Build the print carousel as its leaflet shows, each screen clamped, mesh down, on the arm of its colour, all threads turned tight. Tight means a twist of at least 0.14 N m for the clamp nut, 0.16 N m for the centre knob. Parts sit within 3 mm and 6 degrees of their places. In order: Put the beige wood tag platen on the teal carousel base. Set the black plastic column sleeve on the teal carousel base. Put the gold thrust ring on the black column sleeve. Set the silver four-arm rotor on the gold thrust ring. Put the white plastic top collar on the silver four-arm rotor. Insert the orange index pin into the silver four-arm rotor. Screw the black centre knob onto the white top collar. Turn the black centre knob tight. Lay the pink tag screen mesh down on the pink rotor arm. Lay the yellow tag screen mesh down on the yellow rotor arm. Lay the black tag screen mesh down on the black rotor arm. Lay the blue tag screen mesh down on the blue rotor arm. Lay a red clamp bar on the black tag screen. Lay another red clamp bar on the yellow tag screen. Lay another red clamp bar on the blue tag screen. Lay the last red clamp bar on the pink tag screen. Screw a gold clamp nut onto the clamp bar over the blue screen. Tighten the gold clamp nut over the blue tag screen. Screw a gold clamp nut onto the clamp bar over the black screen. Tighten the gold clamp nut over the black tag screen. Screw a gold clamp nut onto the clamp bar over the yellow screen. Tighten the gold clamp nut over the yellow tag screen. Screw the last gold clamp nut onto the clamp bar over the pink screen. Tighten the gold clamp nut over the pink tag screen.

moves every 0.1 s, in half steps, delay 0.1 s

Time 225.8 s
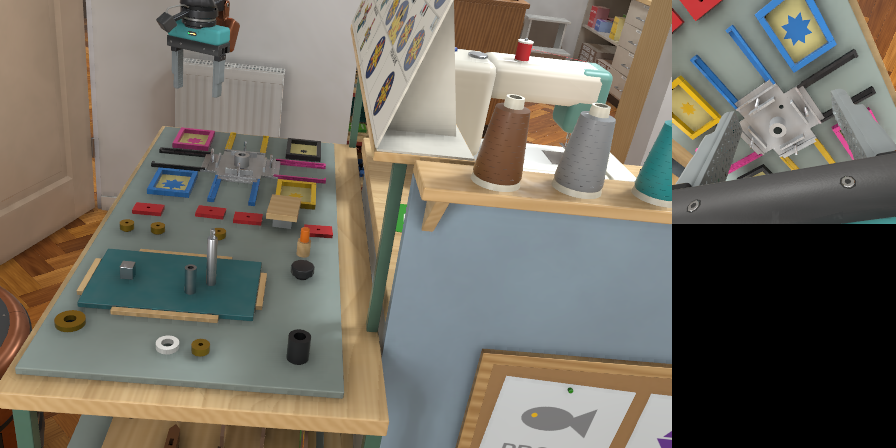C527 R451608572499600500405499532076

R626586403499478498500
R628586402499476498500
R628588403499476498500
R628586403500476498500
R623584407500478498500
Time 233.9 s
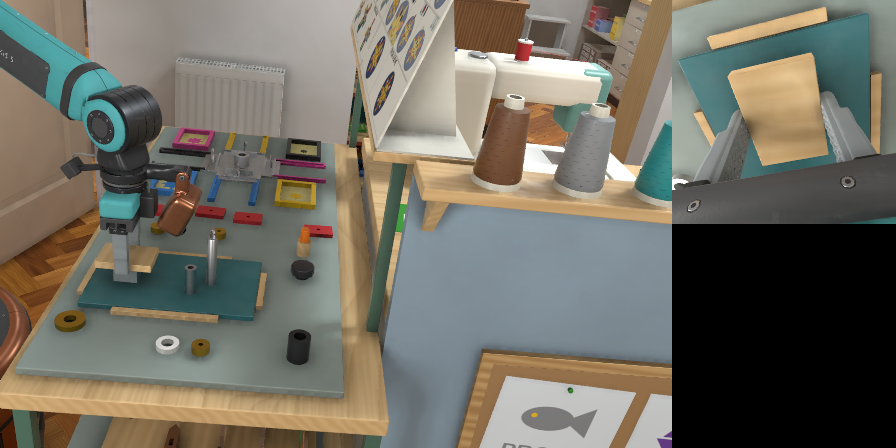C527 R438645477500600500498500600057

R498500500500500500511
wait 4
R498498502
hold
hold
R498472502
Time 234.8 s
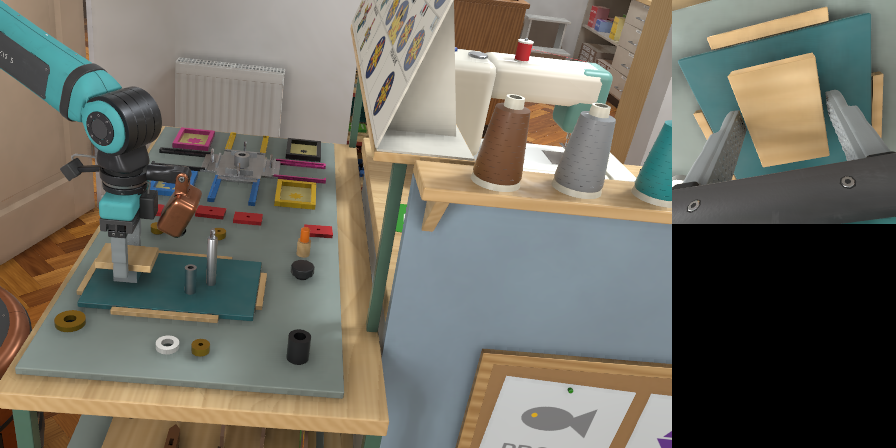C527 R438646476500600500498500600068

R500450500
R508432490498498500500
R520434476500496500500
R547456447500492500500
R572480420500488500475
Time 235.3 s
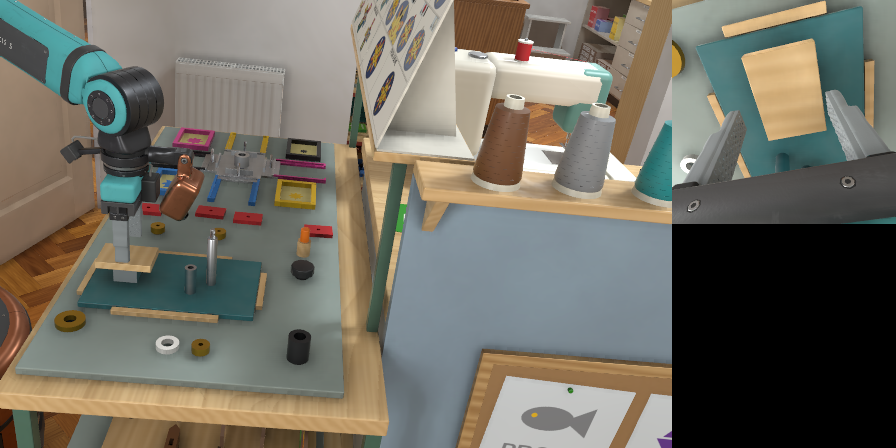C527 R440636474500600500496500600068

R592502395500484500500
R604516381500482500500
R607526378500482500500
R609534378498482498500
R603538384498484498500
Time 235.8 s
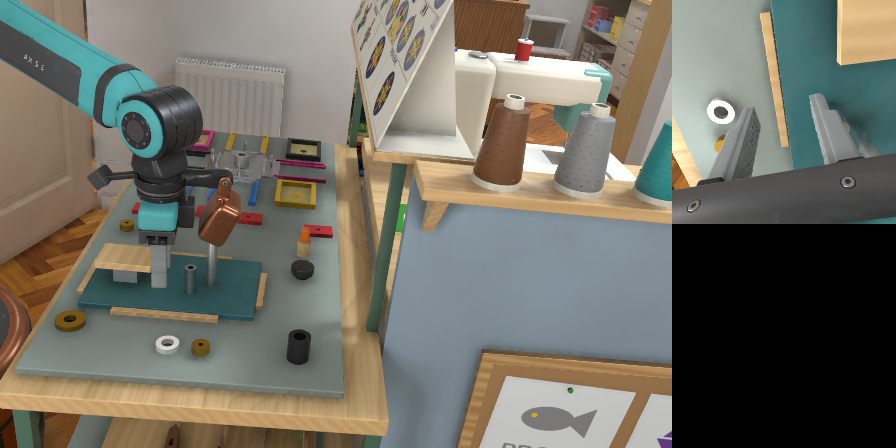C527 R460639452500600501485499599043

R592538396498484498500
R571536419498488500500
R547530444
R525520470498496500500
R511510488
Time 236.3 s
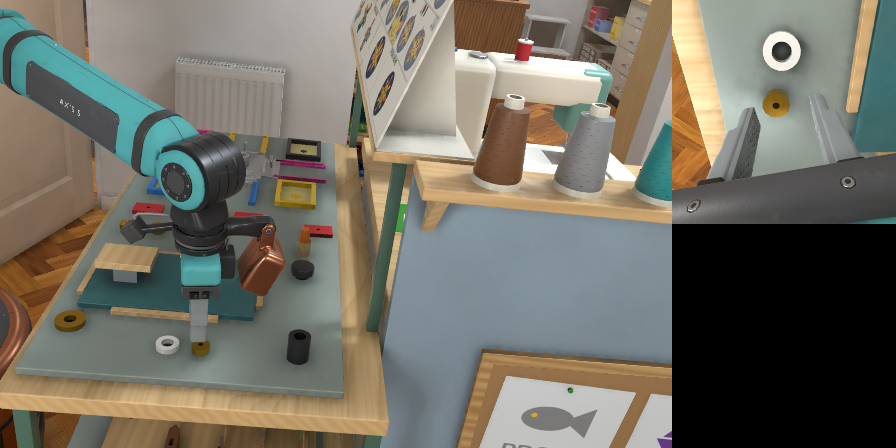C527 R473646437500600500478500598043

R503502497
hold
hold
hold
R498512502
R498526502
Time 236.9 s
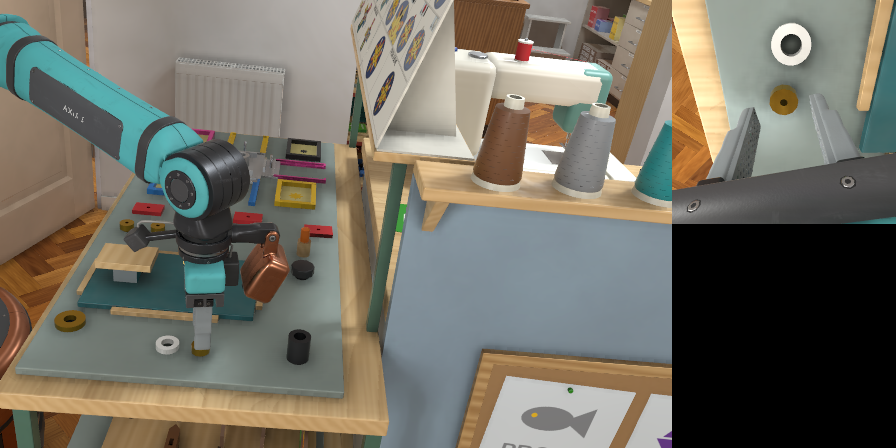C527 R474647437500600500478500597043

R498536502
R498536502
R498524502
R498512502
hold
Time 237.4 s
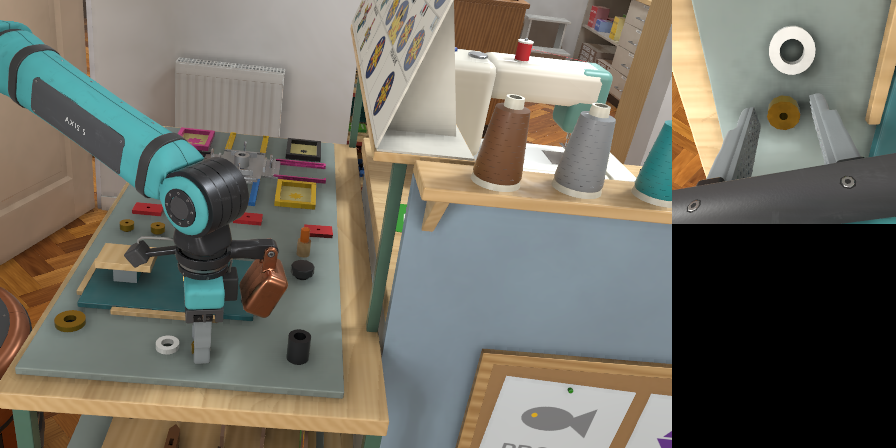C527 R474653437500600500478500597043

hold
R498498502500500500460
R498498502500500500460
R498496502500500500469
hold
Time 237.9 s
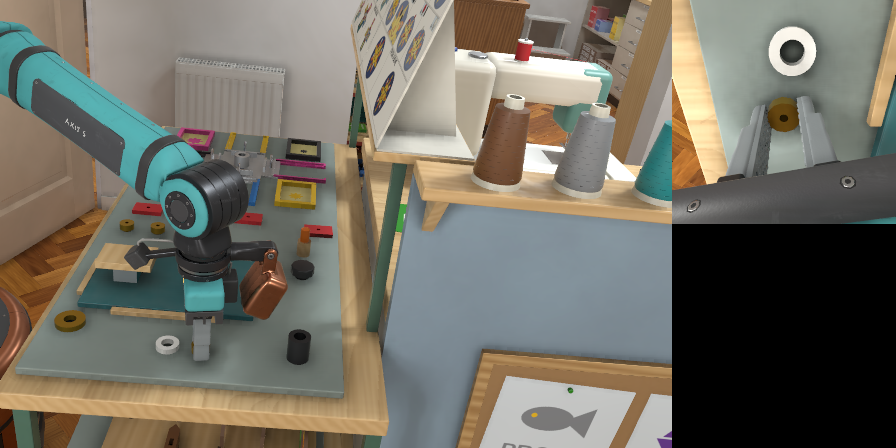C527 R474653437500600500478500597023

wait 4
R498496500
hold
hold
R506482501
R518468500
R545466500
R570474499
R582488498
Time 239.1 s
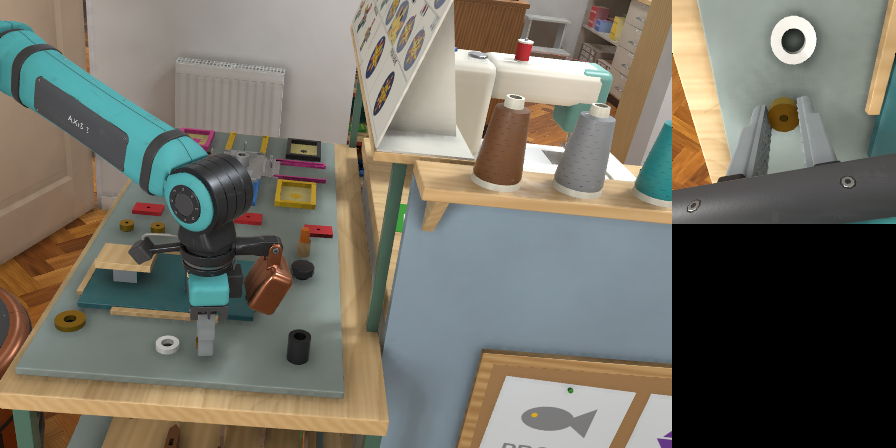C527 R477650436500600500478500597023

R579500497
R556508498
R533514499
R514516501
R504516501
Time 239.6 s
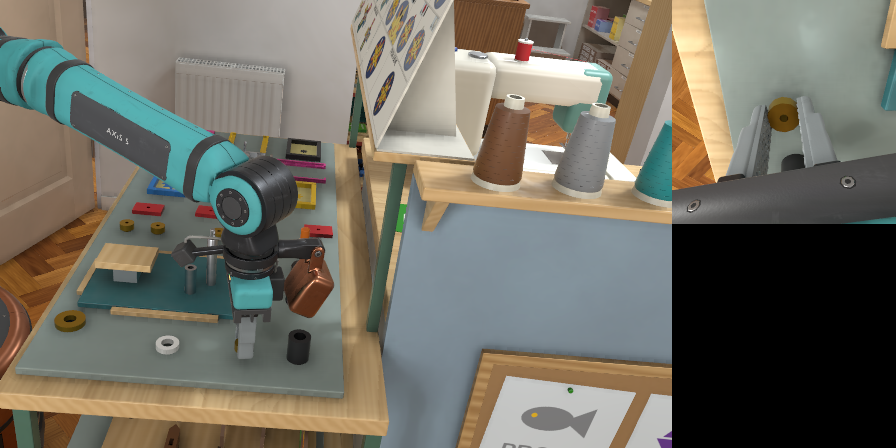C527 R489651436500600500478500598023

R500512502
hold
hold
hold
hold
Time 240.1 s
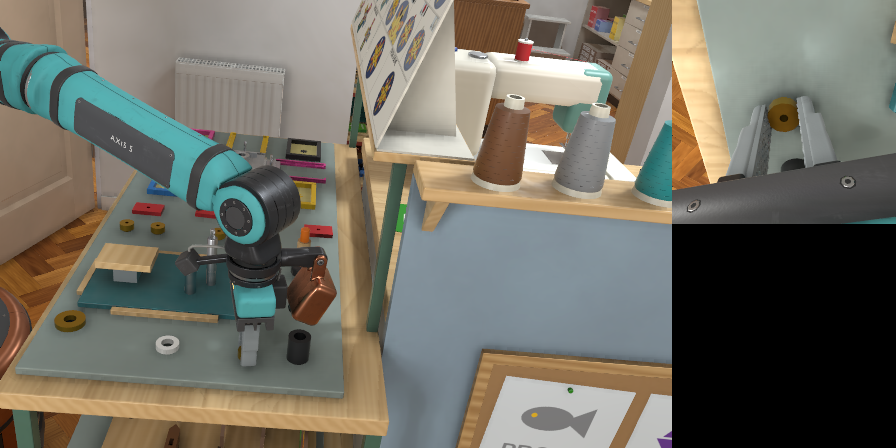C527 R490653436500600500478500597023

R498496502500500500512
hold
hold
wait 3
R500474502500498498500
R506452501500496498500
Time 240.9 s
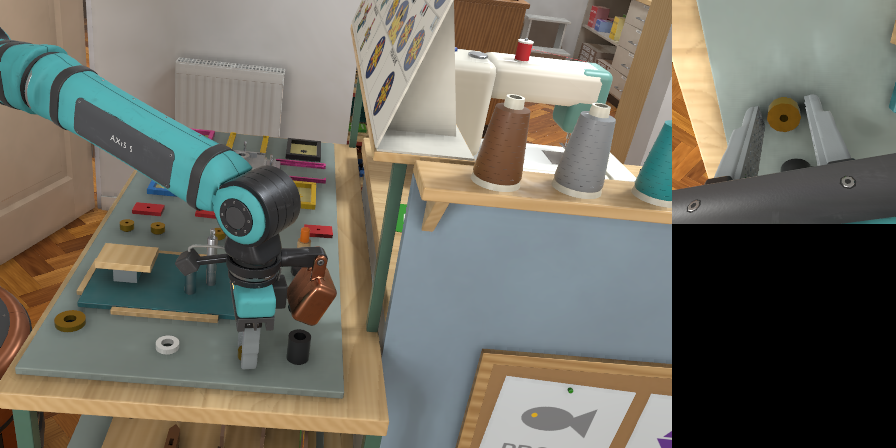C527 R490653436500600500478500597035

R532430505500486498500
R561422512500476500500
R587434515500468500500
R593454516500466500515
R578476513500472500500
